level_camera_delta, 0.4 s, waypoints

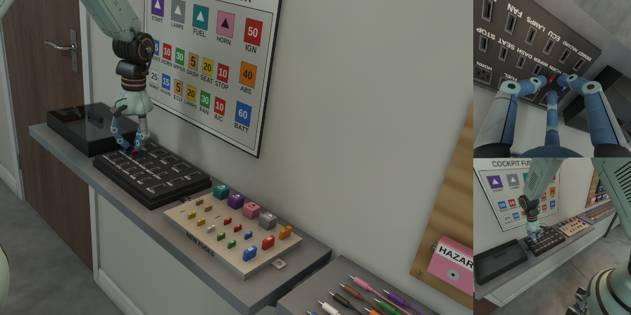R -217 484 1014, 0 100 0, -70 0 71, 22, tips 0 -19 147, 16 10 147, -16 10 147. Base. Camera 552, 5 44 90, 99 -11 0

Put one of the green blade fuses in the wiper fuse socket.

R589495385500500500500t500500500i500499499m500500500 B500500500
